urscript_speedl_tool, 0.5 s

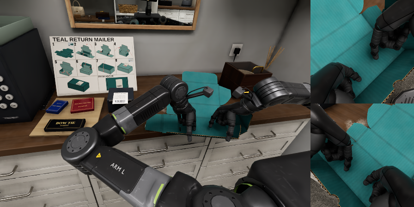R 273 430 445, -22 92 -31, -30 24 92, 59, tips 15 -4 125, 15 97 125, 7 43 74, -10 40 66, -21 39 59. L 172 448 448, 22 89 -41, -40 -30 -87, 60, tips 15 4 125, 15 -97 126, 6 -44 74, -10 -41 66, -21 -39 60. Base. Camera 485, 3 58 82, 100 -6 0

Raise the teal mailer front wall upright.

speedl(in_tool([-0.026, 0.055, -0.012, 0.05, -0.03, -0.09]), a=5) # right
rq_move(99) # right
set_thumb([0.000, 0.000, 0.000]) # right
set_index([0.000, 0.000, 0.000]) # right
set_middle([0.000, 0.000, 0.000]) # right
set_ring([0.000, 0.000, 0.000]) # right
set_little([0.000, 0.000, 0.000]) # right
speedl(in_tool([-0.008, -0.049, -0.011, 0.05, 0.03, -0.06]), a=5) # left
rq_move(97) # left
set_thumb([0.000, 0.000, 0.000]) # left
set_index([0.000, 0.000, 0.000]) # left
set_middle([0.000, 0.000, 0.000]) # left
set_ring([0.000, 0.000, 0.000]) # left
set_little([0.000, 0.000, 0.000]) # left
set_base([0.000, 0.000, 0.000])
